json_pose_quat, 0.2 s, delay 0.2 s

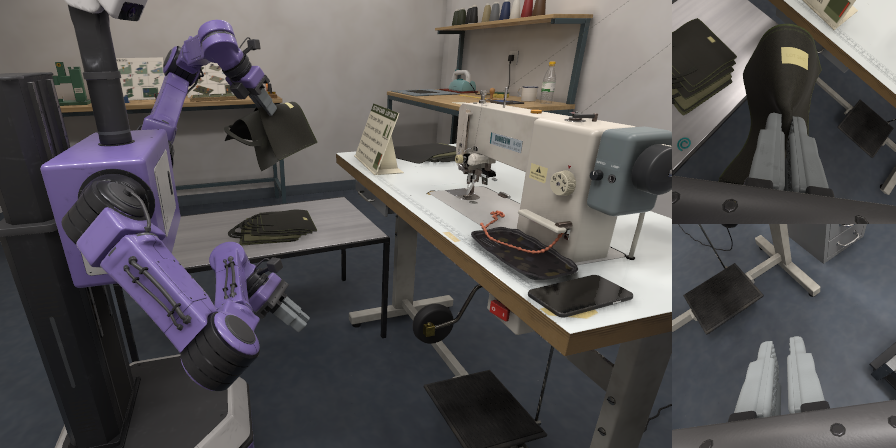R 391 -163 560, 68 -36 -64, -47 -88 0, 13. L 386 184 994, 52 37 -77, 58 -81 0, 8. Base. Camera 281 -959 1127, 22 90 -38, 97 -25 -1
{"right": {"position": [0.391, -0.163, 0.560], "rotation": [0.103, 0.880, -0.218, 0.409], "gripper": 0.013}, "left": {"position": [0.386, 0.184, 0.994], "rotation": [0.104, -0.895, -0.286, -0.326], "gripper": 0.008}, "base": [0.000, 0.000, 0.000]}

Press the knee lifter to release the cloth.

{"right": {"position": [0.392, -0.163, 0.560]}, "left": {"position": [0.387, 0.184, 0.994], "gripper": 0.006}, "base": [-0.018, 0.000, 0.000]}
